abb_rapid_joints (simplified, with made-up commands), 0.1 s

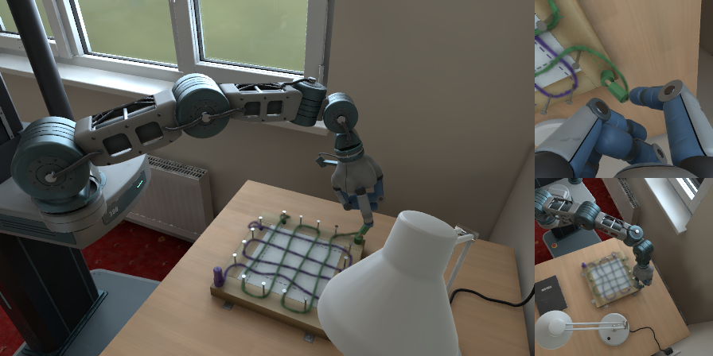R joints 43 -78 70 37 26 56 -1, 731 147 101, 35 -6 -94, 92 22 33, 0, tips 0 21 128, 22 0 157, 0 -19 96, -22 0 157. Torso joints 503. Base. Camera 670 -543 665, -21 79 -57, 97 25 0
MoveAbsJ [43.4,-78.0,70.0,36.6,26.3,55.5,-1.2], v10, fine, tool0;
g_MoveTo 0.0;
Set_thumb [0.0,21.4,128.0];
Set_index [22.5,0.0,157.5];
Set_middle [0.0,-18.6,95.6];
Set_ring [-22.0,0.0,157.4];
Set_torso [503.2];
Set_base [0.0,0.0,0.0];

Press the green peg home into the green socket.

MoveAbsJ [38.5,-68.6,69.6,35.7,15.1,60.5,-13.9], v400, fine, tool0;
Set_thumb [0.0,28.8,120.5];
Set_index [22.5,0.0,158.1];
Set_middle [0.0,-23.6,96.1];
Set_ring [-22.0,0.0,158.0];
Set_torso [501.7];
Set_base [0.2,0.0,0.0];
